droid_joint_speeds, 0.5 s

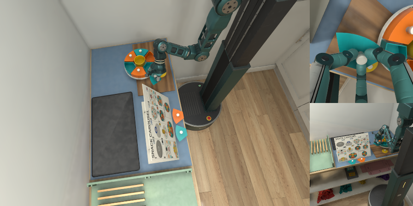R joints 1 1 121 36 -108 99, 412 41 144, 22 -11 -97, 2 -99 12, 15, tips 0 -15 152, 13 8 152, -14 8 152. Torso joints 829. Base. Camera 440 620 1117, 0 -37 -93, -99 15 -6

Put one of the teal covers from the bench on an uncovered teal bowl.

[0.31, 0.57, -0.71, 0.06, -0.03, -0.44, 1.00, 0.000, 0.000, 0.000, 0.000, 0.000, 0.000, 0.000, 0.000, 0.000, 0.000, 0.000, 0.000, 0.000]
